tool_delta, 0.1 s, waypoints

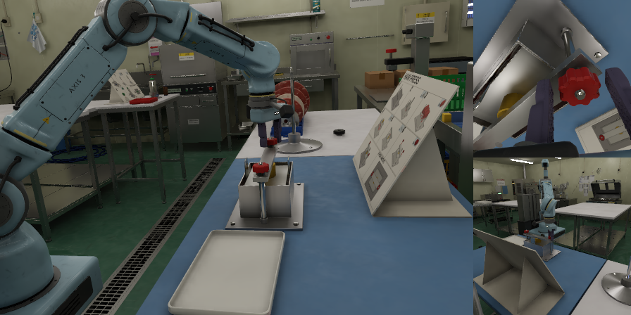R 53 230 960, 0 100 0, 71 0 71, 45. Camera 364, -2 27 96, 100 8 0

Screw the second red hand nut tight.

R494501500500500470500
